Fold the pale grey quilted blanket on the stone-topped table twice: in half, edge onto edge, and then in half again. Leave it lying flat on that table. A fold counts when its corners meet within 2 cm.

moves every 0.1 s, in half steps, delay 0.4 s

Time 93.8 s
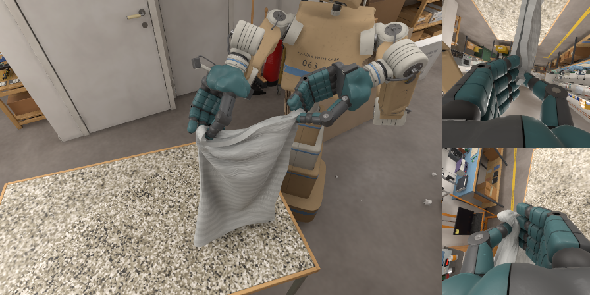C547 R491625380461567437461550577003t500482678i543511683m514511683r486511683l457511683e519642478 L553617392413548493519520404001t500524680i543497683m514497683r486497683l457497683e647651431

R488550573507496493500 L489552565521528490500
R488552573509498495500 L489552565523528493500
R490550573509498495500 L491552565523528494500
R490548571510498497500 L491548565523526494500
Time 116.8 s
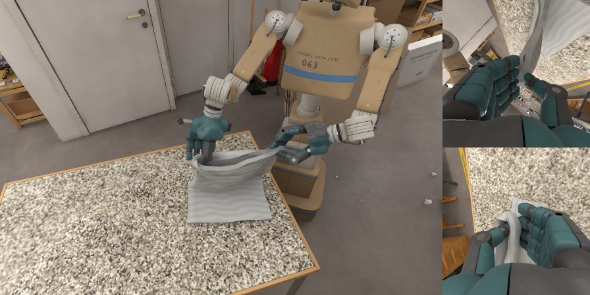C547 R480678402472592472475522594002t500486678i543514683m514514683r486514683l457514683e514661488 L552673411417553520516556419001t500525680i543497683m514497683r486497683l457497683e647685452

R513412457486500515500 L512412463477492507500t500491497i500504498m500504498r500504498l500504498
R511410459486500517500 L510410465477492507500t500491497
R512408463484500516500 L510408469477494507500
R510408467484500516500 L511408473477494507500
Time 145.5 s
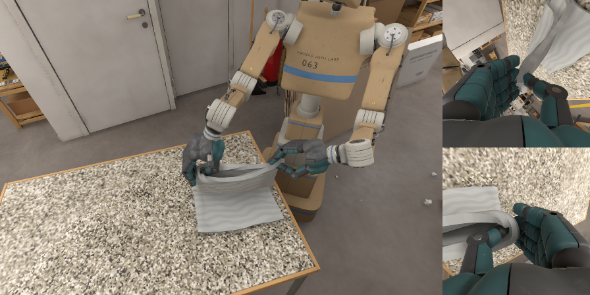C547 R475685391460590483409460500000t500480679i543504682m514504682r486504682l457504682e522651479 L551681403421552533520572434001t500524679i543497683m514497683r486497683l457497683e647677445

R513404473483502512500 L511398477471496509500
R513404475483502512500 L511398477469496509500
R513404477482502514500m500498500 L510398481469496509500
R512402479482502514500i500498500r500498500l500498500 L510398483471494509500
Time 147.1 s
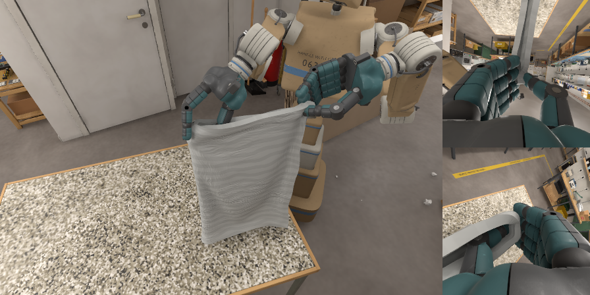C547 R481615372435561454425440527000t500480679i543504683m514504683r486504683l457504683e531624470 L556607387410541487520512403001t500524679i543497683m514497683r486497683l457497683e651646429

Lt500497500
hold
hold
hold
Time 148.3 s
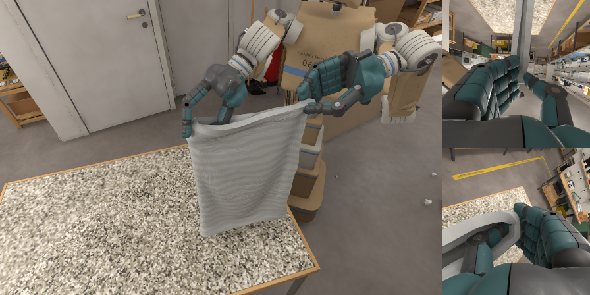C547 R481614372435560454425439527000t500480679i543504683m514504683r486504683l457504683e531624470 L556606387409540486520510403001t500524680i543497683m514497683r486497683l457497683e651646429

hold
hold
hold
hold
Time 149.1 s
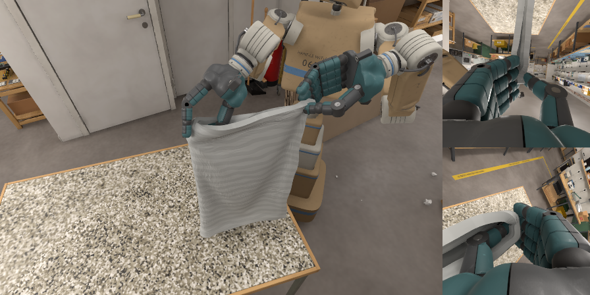C547 R481614372435560454425439527000t500480679i543504683m514504683r486504683l457504683e531624470 L556606387409540486520510403001t500524680i543497683m514497683r486497683l457497683e651646429

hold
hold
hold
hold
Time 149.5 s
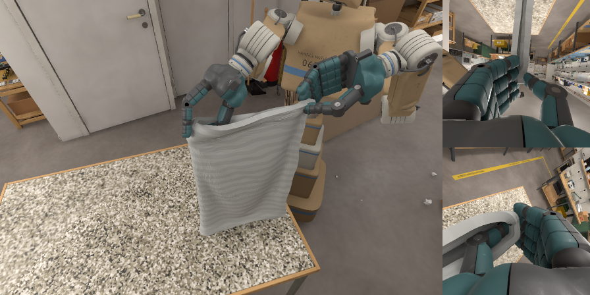C547 R481614372435560454425439527000t500480679i543504683m514504683r486504683l457504683e531624470 L556606387409540486520510403001t500524680i543497683m514497683r486497683l457497683e651646429

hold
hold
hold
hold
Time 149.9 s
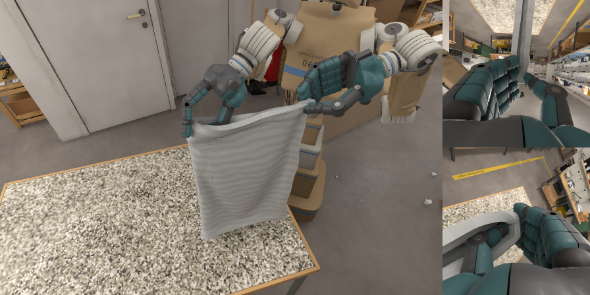C547 R481614372435560454425439527000t500480679i543504683m514504683r486504683l457504683e531624470 L556606387409540486520510403001t500524680i543497683m514497683r486497683l457497683e651646429

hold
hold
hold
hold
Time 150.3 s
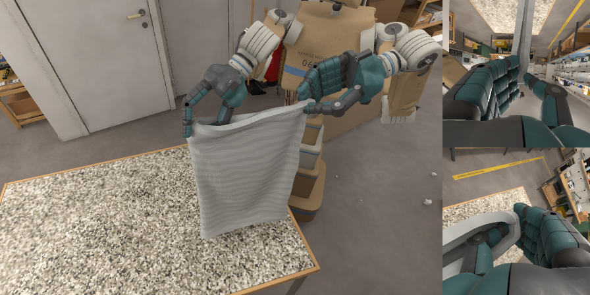C547 R481614372435560454425439527000t500480679i543504683m514504683r486504683l457504683e531624470 L556606387409540486520510403001t500524680i543497683m514497683r486497683l457497683e651646429

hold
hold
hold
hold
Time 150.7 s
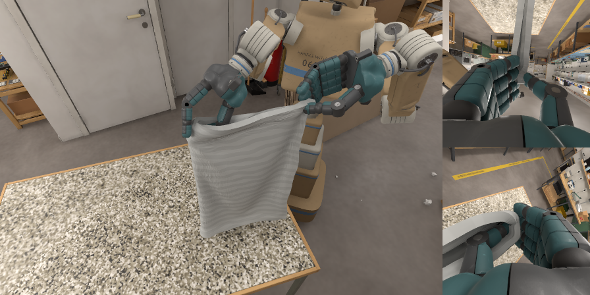C547 R481614372435560454425439527000t500480679i543504683m514504683r486504683l457504683e531624470 L556606387409540486520510403001t500524680i543497683m514497683r486497683l457497683e651646429

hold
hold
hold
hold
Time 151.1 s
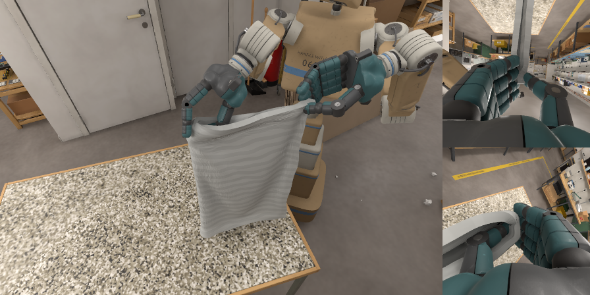C547 R481614372435560454425439527000t500480679i543504683m514504683r486504683l457504683e531624470 L556606387409540486520510403001t500524680i543497683m514497683r486497683l457497683e651646429

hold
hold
R502496504
R500496504
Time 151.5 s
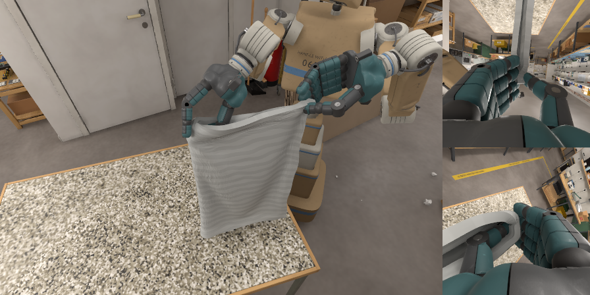C547 R481614372435560454425439527000t500480679i543504683m514504683r486504683l457504683e531624470 L556606387409540486520510403001t500524680i543497683m514497683r486497683l457497683e651646429

R497496506
R497496506
Lt500496499
R502496504 Lt500495498i500503499m500503499l500503499
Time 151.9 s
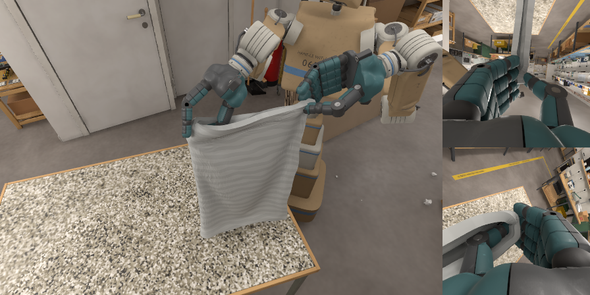C547 R481614372435560454425439527000t500480679i543504683m514504683r486504683l457504683e531624470 L556606387409540486520510403001t500524680i543497683m514497683r486497683l457497683e651646429

Lt500494498r500503499
Lt500493498
Lt500492498i500504499m500504499r500504499l500504499
Lt500491497
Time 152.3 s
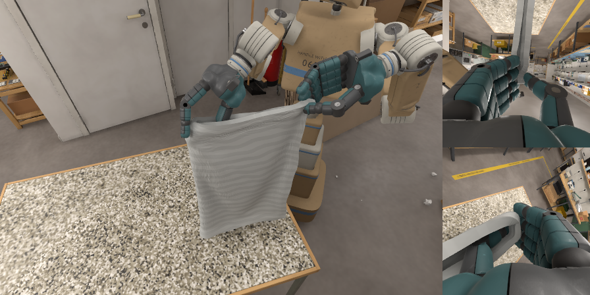C547 R480614372435560454425439527000t500480679i543504683m514504683r486504683l457504683e531623470 L556606387409540486520510403001t500524680i543497683m514497683r486497683l457497683e651646429

Li500504498m500504498r500504498
R501496506
hold
hold
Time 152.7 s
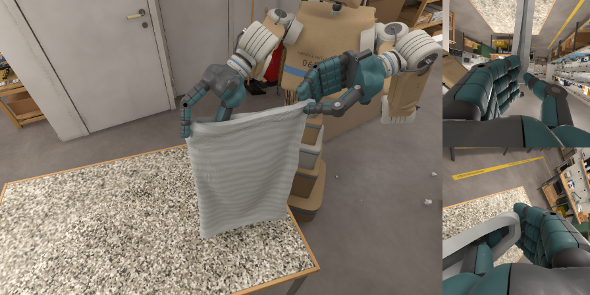C547 R480614372435560454425439527000t500480679i543504683m514504683r486504683l457504683e531623470 L556606387409540486520510403001t500524680i543498683m514498683r486498683l457498683e651646429

R503498506
hold
hold
hold
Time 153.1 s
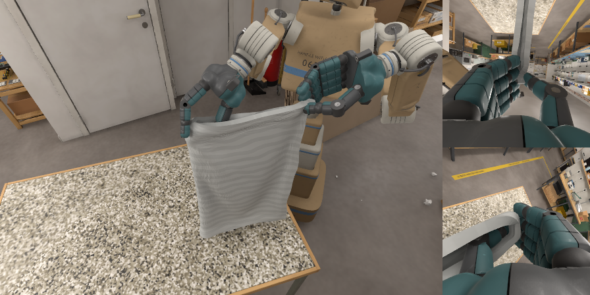C547 R480614372435560454425439527000t500480679i543504683m514504683r486504683l457504683e531623470 L556606387409540486520510403000t500524680i543498683m514498683r486498683l457498683e651646429

hold
hold
hold
hold
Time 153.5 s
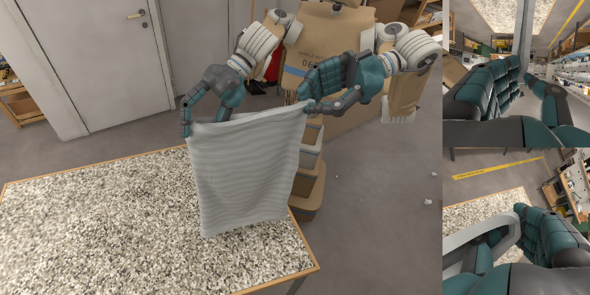C547 R480614372435560454425439527000t500480679i543504683m514504683r486504683l457504683e531624470 L556606387409540486520510403000t500524680i543498683m514498683r486498683l457498683e651646429

hold
hold
hold
hold
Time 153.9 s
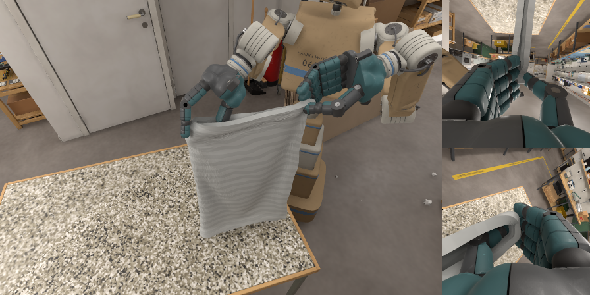C547 R480614372435560454425439527000t500480679i543504683m514504683r486504683l457504683e531624470 L556606387409540486520510403000t500524680i543498683m514498683r486498683l457498683e651646429

hold
hold
hold
hold
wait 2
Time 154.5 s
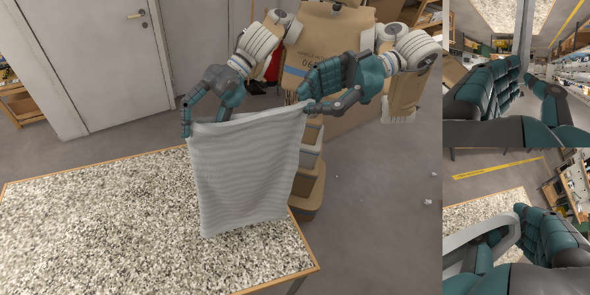C547 R480614372435560454425439527000t500480679i543504683m514504683r486504683l457504683e531624470 L556606387409540486520510403000t500524680i543498683m514498683r486498683l457498683e651646429

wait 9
R500496504
R496496504
R494494503
R493494505
R497496506
hold
hold
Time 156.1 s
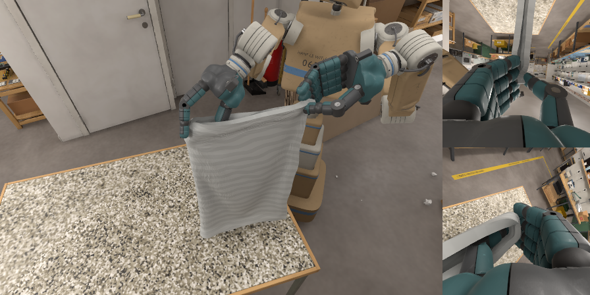C547 R479614372435560454425439527000t500480679i543504683m514505683r486504683l457504683e531623470 L556606387409540486520510403000t500524680i543498683m514498683r486498683l457498683e651646429

hold
hold
hold
hold
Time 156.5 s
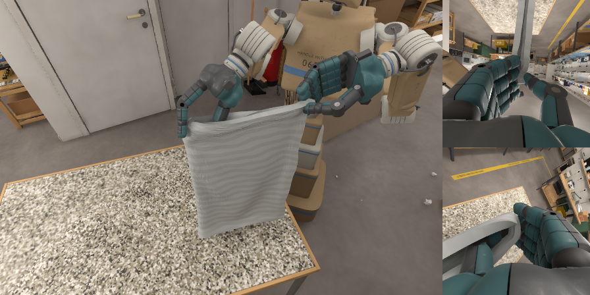C547 R478614372435560454425439527000t500480679i543504683m514505683r486504683l457504683e530623470 L556606387409540486520510403000t500524680i543498683m514498683r486498683l457498683e651646429

hold
hold
hold
hold
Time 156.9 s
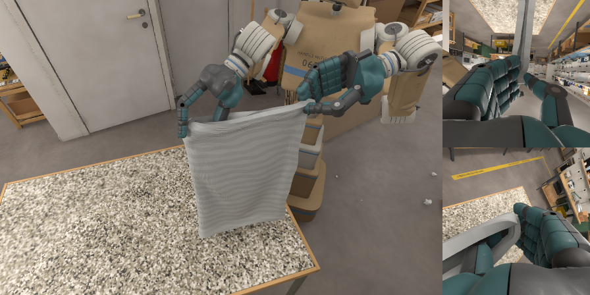C547 R478614372435560454425439527000t500480679i543504683m514505683r486504683l457504683e530623470 L556606387409540486520510403000t500524680i543498683m514498683r486498683l457498683e651646429

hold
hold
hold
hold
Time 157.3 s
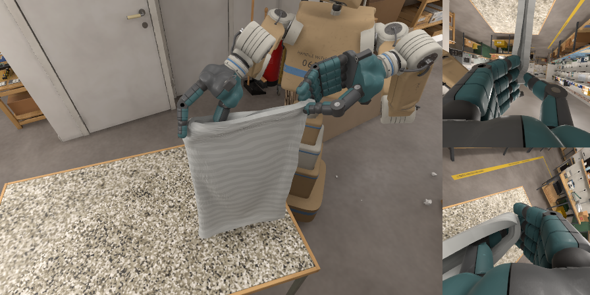C547 R478614372435560454425439527000t500480679i543504683m514505683r486504683l457504683e530623470 L556606387409540486520510403000t500524680i543498683m514498683r486498683l457498683e651646429

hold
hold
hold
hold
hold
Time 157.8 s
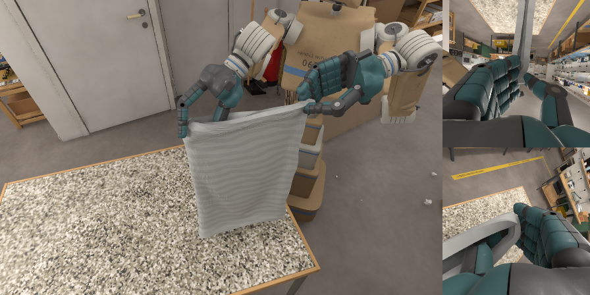C547 R478614372435560454425439527000t500480679i543504683m514505683r486504683l457504683e530623470 L556606387409540486520510403000t500524680i543498683m514498683r486498683l457498683e651646429

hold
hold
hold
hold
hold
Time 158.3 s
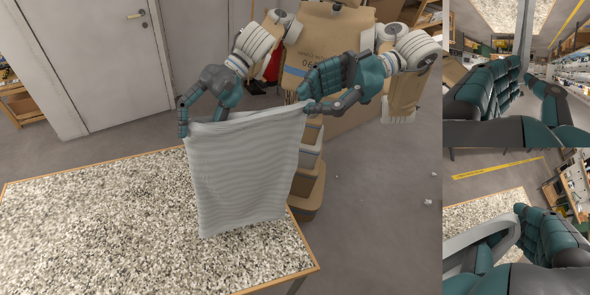C547 R478614372435560454425439527000t500480679i543504683m514505683r486504683l457504683e530623470 L556606387409540486520510403000t500524680i543498683m514498683r486498683l457498683e651646429

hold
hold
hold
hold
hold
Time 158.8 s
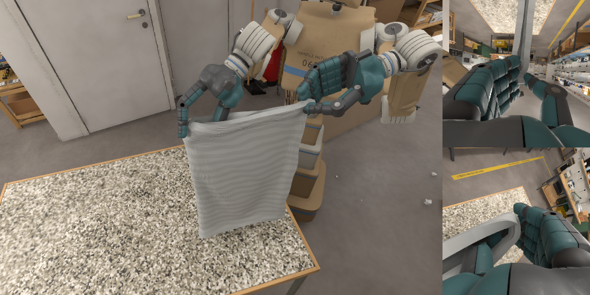C547 R478614372435560454425439527000t500480679i543504683m514505683r486504683l457504683e530623470 L556606387409540486520510403000t500524680i543498683m514498683r486498683l457498683e651646429

R496510504496498500500 L498512502504500498500
R488526503492494499500 L492528503509500495500
R483540512491492495500 L489544513511506491500t500492498i500503499m500503499r500503499l500503499
R483542530491494493500 L489550527513512489500t500491497
R484546557497498492500 L490554551517518488500
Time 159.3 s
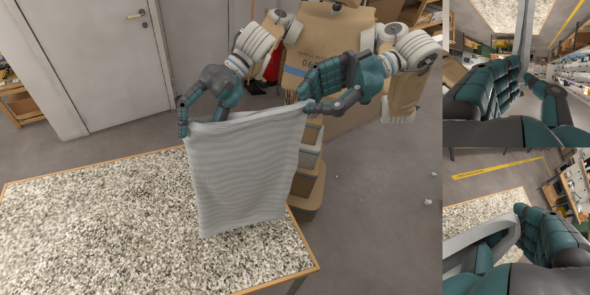C547 R478614372435560453425440527000t500480679i543504683m514505683r486504683l457504683e530624471 L556606387409540486520511403000t500524680i543498683m514498683r486498683l457498683e651647429

R486550575505502491500 L490552571518526486500i500504498m500504498r500504498l500504498
R485554583507506491500 L489552579518528486500
R485556583507506493500 L487556579519528488500
R483560581509504495500 L487560577521528488500
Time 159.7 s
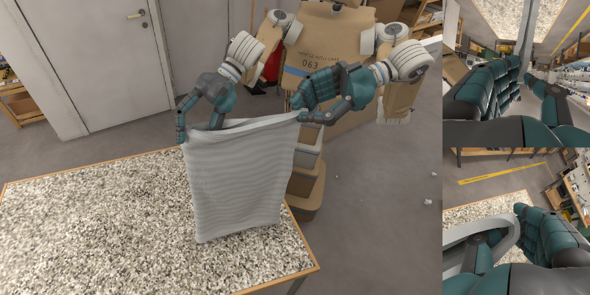C547 R475623376440559447422444527000t500480679i543504683m514504683r486504683l457504683e522639476 L553617391412547496515519403001t500524680i543498683m514498683r486498683l457498683e648650431

R483558577509504495500 L488558573523528489500
R486558575509504495500 L488558573525528491500
R488556575508502497500 L488556573525528493500
R490552575506502499500 L490552571525526495500
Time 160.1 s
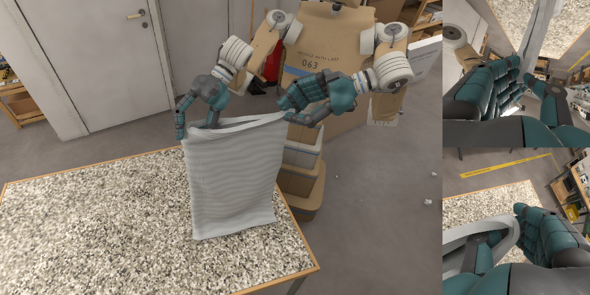C547 R472634391441564451419448527000t500480679i543504683m514504683r486504683l457504683e515650482 L550628406417554518499530405000t500524680i543498683m514498683r486498683l457498683e643654434

R490546573506502501500 L490548569527526497500
R490544569506502501500 L490546567528524497500
R491542565508502501500 L491546563528522497500
R493550560510502497500 L492552555530520497500
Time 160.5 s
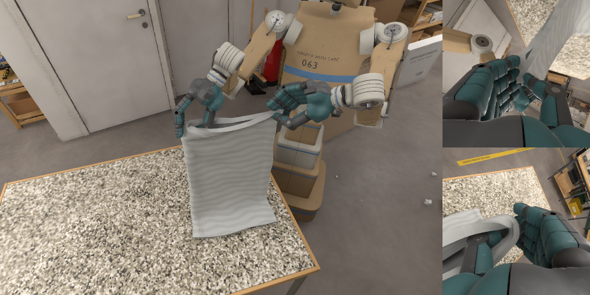C547 R468648407442568455418448526000t500480679i543504683m514504683r486504683l457504683e508663493 L546642422428553544483548414000t500523679i543498683m514498683r486498683l457498683e637661440

R496560554511502495500 L495564548533516496500
R497576546513502493500 L498580540533510492500
R498586538515502490500 L498590534533504490500
R500592532516502486500 L501596526532498487500
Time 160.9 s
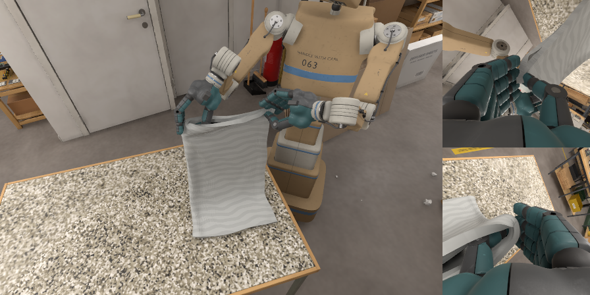C547 R465660424441570459419446524000t500480679i543504683m514504683r486504683l457504683e502674509 L543654439440541569468566432000t500523679i543498683m514498683r486498683l457498683e631670448

R503592527514502485500 L504596519528496485500
R507592511510500487500 L506596505520490482500
R506590497506498487500 L509594489514484481500
R509588489504498486500 L512594479510482479500
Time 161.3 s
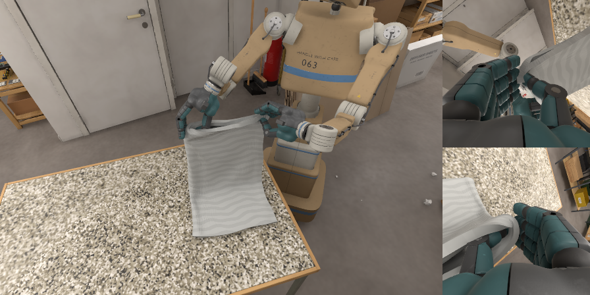C547 R464678433446577467416450520000t500480679i543504683m514504683r486504683l457504683e501681518 L541673447447525581469583454000t500523679i543498683m514498683r486498683l457498683e630679456

R512586483500498486500 L513592473507480477500
R513580471495496487500 L516584462501476476500
R515568457491494489500 L520576448497474475500
R518558446487494490500 L521566438494472477500
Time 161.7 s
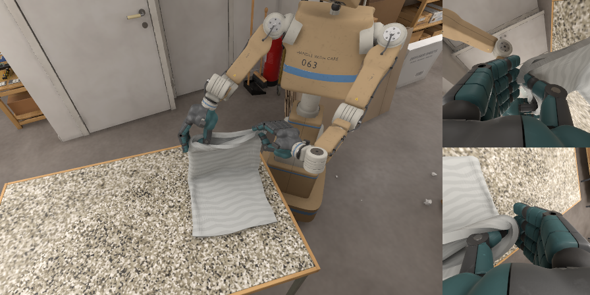C547 R465696435453584472412456517000t500480679i543504683m514504683r486504683l457504683e504686522 L542692448443519580482592465000t500523679i543498683m514498683r486498683l457498683e632684460

R519554440485494492500 L521560434494470479500
R517546441483494494500 L521554436494472481500
R516540447482494496500 L518548444494474483500
R513532457486496496500 L515538453494478485500
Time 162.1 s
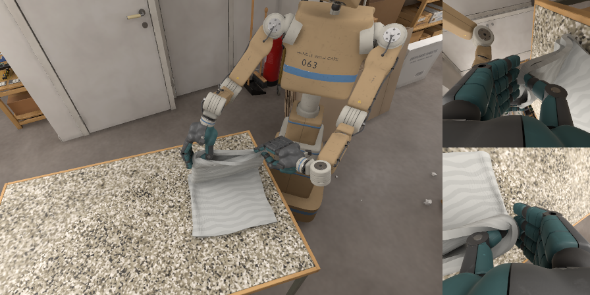C547 R467717426463587468407467515000t500480679i543504683m514504683r486504683l457504683e511691521 L545714437434529569507594466000t500523679i543498683m514498683r486498683l457498683e639687459

R512524467488496499500 L512528465495482489500
R509512477490498499500 L509516475497488494500
R505506489 L508510487498492496500
R503498494 L507502495498496496500
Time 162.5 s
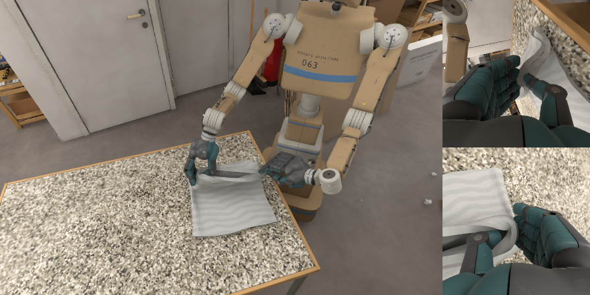C547 R471728413469585457405473515000t500480679i543504683m514504683r486504683l457504683e515693519 L548727423426541554526591466000t500523679i543498683m514498683r486498683l457498683e643688457

L504498500498498498500t500495498i500502499m500502499r500502499l500502499
Lt500497499i500501499m500501499r500501499l500501499
hold
L504494504
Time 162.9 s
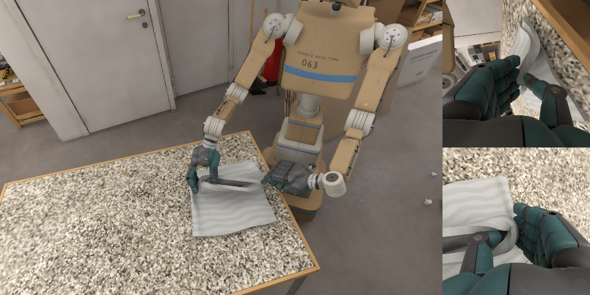C547 R472732409470583453404475516000t500480679i543504683m514504683r486504683l457504683e517694518 L549731417424545547533589467000t500524679i543498683m514498683r486498683l457498683e644688456

hold
R502494500
R502494498
hold
hold
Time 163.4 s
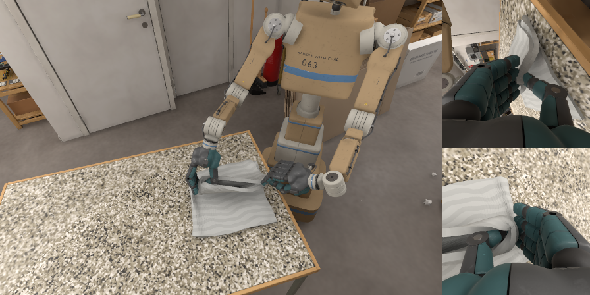C547 R472732409470583453405475516000t500480679i543504683m514504683r486504683l457504683e517694518 L549731417424546546534588467001t500524679i543497683m514497683r486497683l457497683e644688457

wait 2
R504494500506490505500t500504499i500500499m500500499r500500499l500500499
R506492499513480511500t500497501i500510501m500510501r500510501l500510501
R506492497517476514500t500489501i500515500m500515500r500515500l500515500
R504494496519476512500t500485501i500520500m500520500r500520500l500520500
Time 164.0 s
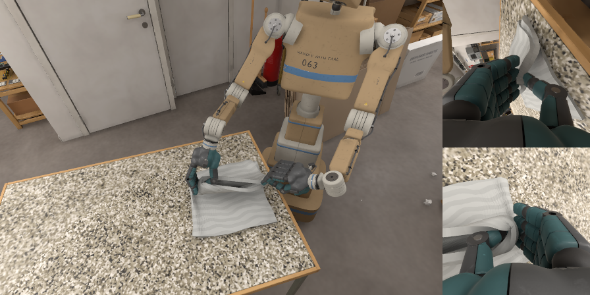C547 R472732408470583453405475516000t500480679i543504683m514504683r486504683l457504683e517694517 L549731417424546546534588467001t500524679i543497683m514497683r486497683l457497683e644688457

R504494496519476512500t500485501i500516500m500516500r500516500l500516500
R505492494517474512500t500488501i500514501m500514501r500514501l500514501
R506494497517474512500t500492500
R506492497517474512500t500494500
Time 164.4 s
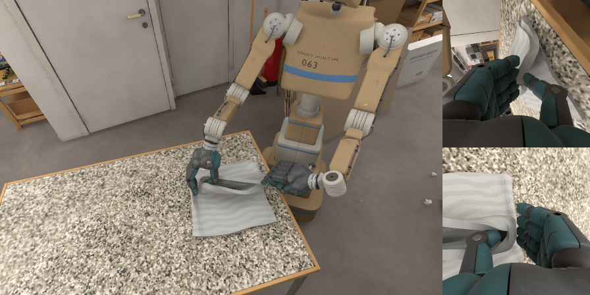C547 R472732407470586458406466496019t500473680i543518683m514518683r486518683l457518683e517692513 L549731417424546546534588467001t500524679i543497683m514497683r486497683l457497683e644688457

R507492495519472512500t500497500i500502500m500502500r500502500l500502500
R505490492519472512500
R503492492519472510500t500501501
R505492492519472510500t500503500
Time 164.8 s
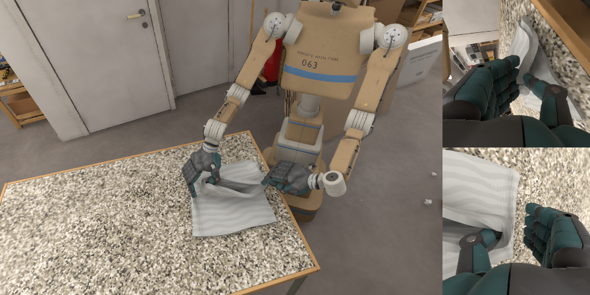C547 R473731406470588463413459473043t500462680i543531684m514531684r486531684l457531684e518689509 L549731417424546546534588467001t500524679i543497683m514497683r486497683l457497683e644688457

R505492492517470510500t500504500
R507494493517470508500t500504500
R505494492519470508500
R507494491519470510500t500503500
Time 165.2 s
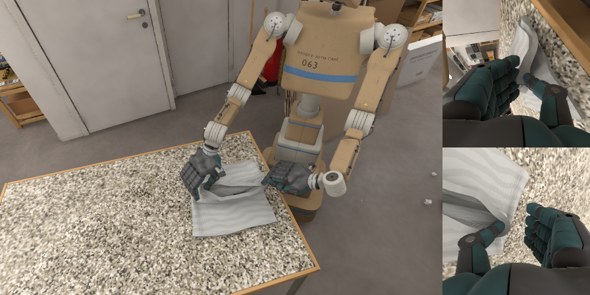C547 R473730404470591470425458449045t500461681i543532684m514532684r486532684l457532684e519684503 L549731417424546546534588467001t500524679i543497683m514497683r486497683l457497683e644688457

R507494493517470508500t500503500
R509496495517470508500
R508498497519468508500
R510498497517470506500
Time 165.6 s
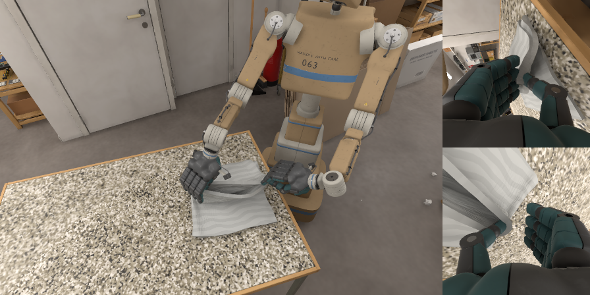C547 R474730402471592476442463427042t500464681i543532684m514532684r486532684l457532684e520679497 L549731417424546546534588467001t500524679i543497683m514497683r486497683l457497683e644688457

R508496499510482503500t500501499
Rt500501499
hold
hold
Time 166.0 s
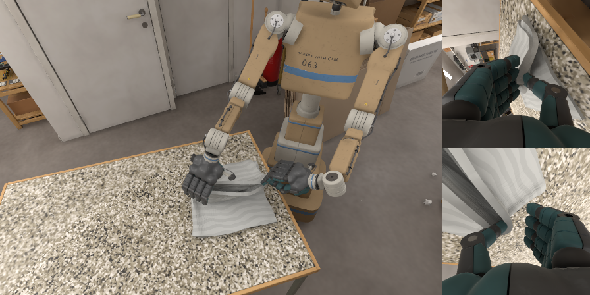C547 R475731400471594482463471411040t500466681i543532684m514532684r486532684l457532684e522675492 L549731417424546546534588467001t500524679i543497683m514497683r486497683l457497683e644688457

hold
hold
Rt500499500
hold
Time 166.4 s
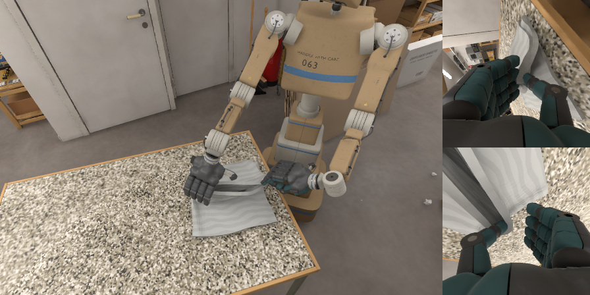C547 R476731400471594482466472410039t500467680i543532684m514532684r486532684l457532684e522674491 L549731417424546546534588467001t500524679i543497683m514497683r486497683l457497683e644688457

hold
R506502503
R508510503
R508516501t500499501
R504516500
R502514498
R502512498
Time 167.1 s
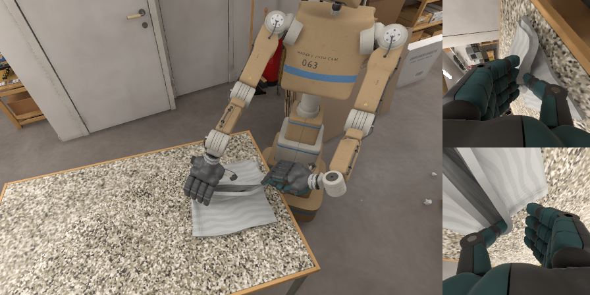C547 R476732400471594482466472410040t500466680i543532684m514532684r486532684l457532684e522675491 L549731417424546546534588467001t500524679i543497683m514497683r486497683l457497683e644688457

R502506498
R502502500
Rt500501500
hold
